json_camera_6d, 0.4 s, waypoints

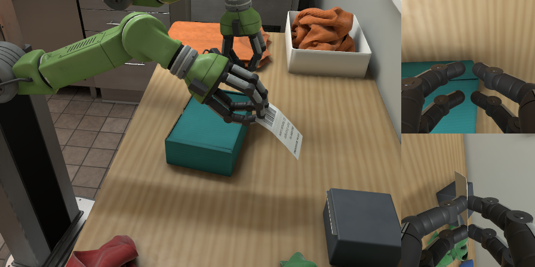R 109 -45 729, 85 52 8, 44 -61 -66, 0, tips 19 -5 145, 18 4 146, -18 4 146, -18 -6 145. L 109 -166 969, 15 80 58, 94 6 -33, 7, tips 18 12 146, 18 -11 146, -18 -11 146, -18 11 146. Base. Camera 613, 0 -78 -63
{"right": {"position": [0.109, -0.045, 0.729], "rotation": [0.290, -0.596, 0.749, 0.440, -0.612, -0.657], "gripper": 0.000, "thumb": [0.019, -0.005, 0.145], "index": [0.018, 0.004, 0.146], "middle": [-0.018, 0.004, 0.146], "ring": [-0.018, -0.006, 0.145]}, "left": {"position": [0.109, -0.166, 0.969], "rotation": [0.296, -0.599, 0.744, 0.942, 0.057, -0.329], "gripper": 0.007, "thumb": [0.018, 0.012, 0.146], "index": [0.018, -0.011, 0.146], "middle": [-0.018, -0.011, 0.146], "ring": [-0.018, 0.011, 0.146]}, "base": [0.000, 0.000, 0.000]}

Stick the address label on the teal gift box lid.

{"right": {"position": [0.019, -0.116, 0.844], "rotation": [0.313, -0.597, 0.739, 0.391, -0.627, -0.673], "gripper": 0.000, "thumb": [0.019, 0.018, 0.131], "index": [0.018, -0.033, 0.120], "middle": [-0.018, -0.030, 0.122], "ring": [-0.018, 0.026, 0.124]}, "left": {"position": [0.109, -0.166, 0.969], "rotation": [0.296, -0.599, 0.744, 0.942, 0.056, -0.330], "gripper": 0.007, "thumb": [0.018, 0.012, 0.146], "index": [0.018, -0.011, 0.147], "middle": [-0.018, -0.011, 0.146], "ring": [-0.018, 0.011, 0.147]}, "base": [0.000, 0.000, 0.000]}
